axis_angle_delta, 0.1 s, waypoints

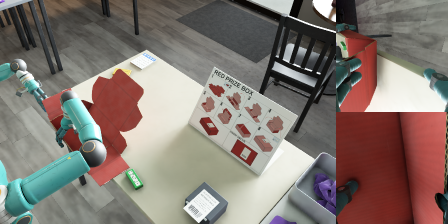R 464 2 826, -14 3 -99, -97 19 14, 102, tips 0 -62 144, 12 55 146, -12 59 146. L 467 250 846, 4 -76 -65, 2 65 -76, 97, tips 0 59 145, 12 -55 147, -12 -56 147. Base. Camera 163 -921 1913, 48 50 -72, 73 -68 2

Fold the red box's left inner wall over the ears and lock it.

right position: 0.0 -0.1 -0.7; rotation: 0.05 1.00 0.02 1.6; gripper: 9.6; thumb: 0.0 0.5 0.1; index: 0.0 -0.1 0.1; middle: 0.0 -0.2 0.1
left position: 1.8 -1.1 1.2; rotation: 0.25 -0.45 -0.86 10.6; gripper: 9.6; thumb: 0.0 -0.2 0.0; index: 0.0 -0.2 0.0; middle: 0.0 0.0 -0.1
base: -0.1 0.0 0.1
